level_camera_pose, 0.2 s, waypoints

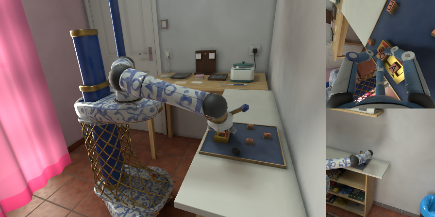R 213 368 693, 33 63 71, -25 78 -57, 21, tips 0 -17 145, 18 8 146, -17 8 146. Base. Camera 418, -3 37 93, 100 8 0
R553592423533563571475578443021t500500500i500500500m500500500 B500500500

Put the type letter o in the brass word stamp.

R553592423533563571475578443029t500493501i503504500m496504500
